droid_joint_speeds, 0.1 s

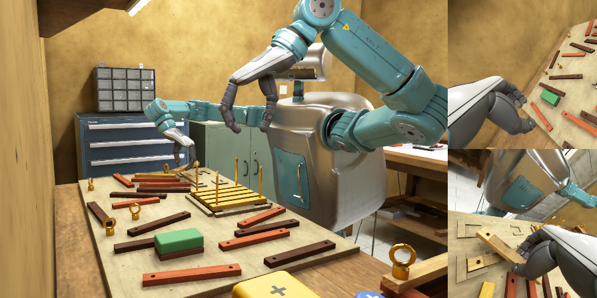R joints 113 39 -91 86 131 -90 -87, 506 -160 70, 0 0 -100, -70 71 0, 17, tips 15 30 124, 22 62 125, 4 63 125. L joints 145 73 -88 90 98 -90 7, 532 425 277, 0 0 -100, -97 24 0, 36, tips 15 -21 124, 21 -72 125, 4 -72 125. Torso joints 134. Base. Camera 788 960 338, -35 -92 -18, -93 36 1

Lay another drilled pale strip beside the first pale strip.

[-0.01, -0.06, 0.09, 0.50, -0.08, -0.39, -0.49, 0.97, 0.000, 0.000, 0.000, 0.000, 0.000, 0.000, 0.000, 0.000, 0.000, 0.01, 0.00, 0.00, 0.00, 0.00, -0.01, -0.01, 0.63, 0.000, 0.000, 0.000, 0.000, 0.000, 0.000, 0.000, 0.000, 0.000, -0.002, 0.000, 0.000, 0.00]
